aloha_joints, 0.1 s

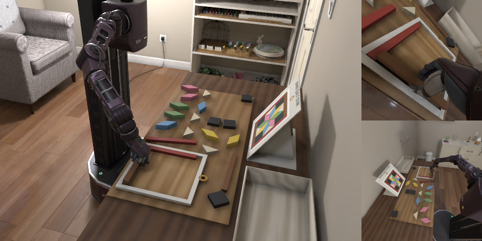R joints 81 71 -116 53 126 -43 -43, 443 -542 50, -25 -5 -97, 95 17 -26, 18, tips 13 23 105, 20 53 105, 6 53 106, -8 35 51, -18 34 46. Torso joints 648. Base. Camera 975 -1312 824, -36 76 -54, 89 45 3
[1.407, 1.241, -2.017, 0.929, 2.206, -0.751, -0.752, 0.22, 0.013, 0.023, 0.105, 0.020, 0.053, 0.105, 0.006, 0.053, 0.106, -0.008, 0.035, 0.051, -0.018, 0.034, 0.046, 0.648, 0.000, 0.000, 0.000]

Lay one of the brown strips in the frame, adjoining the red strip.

[1.363, 1.225, -2.003, 0.904, 2.235, -0.733, -0.778, 0.04, 0.013, 0.029, 0.104, 0.020, 0.050, 0.105, 0.005, 0.051, 0.105, -0.008, 0.035, 0.051, -0.018, 0.033, 0.046, 0.648, 0.000, 0.000, 0.000]
